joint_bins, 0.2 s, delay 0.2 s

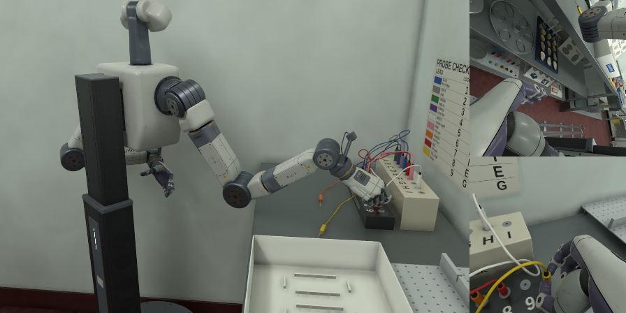R joints 20 19 64 99 4 -78 32, 405 -714 92, 57 2 -82, 4 -100 1, 2, tips 18 34 107, 18 57 109, 6 45 63, -10 43 55, -22 42 50. L joints -35 16 -11 125 79 -93 18, 99 27 14, -83 -56 -3, -51 73 46, 96, tips 15 12 123, 21 -106 124, 4 -106 125, -13 -107 122, -28 -104 102. Torso joints 770. Base. Camera -656 -1246 591, 64 70 -31, 74 -67 1

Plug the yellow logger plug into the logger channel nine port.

128 128 128 128 128 128 128 2 128 128 128 128 128 128 128 128 128 128 128 128 128 128 128 128 128 128 128 128 128 128 255 128 128 128 128 128 128 128 128 128 128 128 128 128 128 128 128 128 128 128
